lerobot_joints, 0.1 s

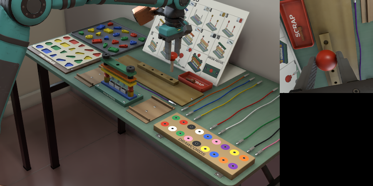R joints 2 23 82 0 75 -95, 877 -32 120, 0 0 -100, -100 -4 0, 36. Base. Camera -113 -1031 811, 55 65 -52, 77 -64 1
{"j1.pos": 2.3, "j2.pos": 22.7, "j3.pos": 82.0, "j4.pos": 0.0, "j5.pos": 75.1, "j6.pos": -94.8, "grip.pos": 33, "forward.pos": 0.0, "left.pos": 0.0, "turn_left.pos": 0.0}

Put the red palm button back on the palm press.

{"j1.pos": 1.9, "j2.pos": 20.5, "j3.pos": 78.9, "j4.pos": 0.0, "j5.pos": 80.5, "j6.pos": -94.5, "grip.pos": 21, "forward.pos": 0.1, "left.pos": 0.0, "turn_left.pos": 0.0}
